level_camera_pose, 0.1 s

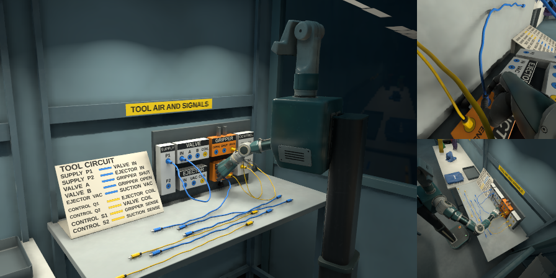R 73 573 1723, -27 65 71, -73 34 -59, 3, tips 21 34 106, 19 58 108, 7 45 62, -10 43 56, -22 42 50. Base. Camera 661, 0 21 98, 100 -1 0
R518643681473565571427534441003t500500500i500500500m500500500r500500500l500500500 B500500500

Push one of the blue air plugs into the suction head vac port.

R518643683473564572427534441000t499517489i504481487
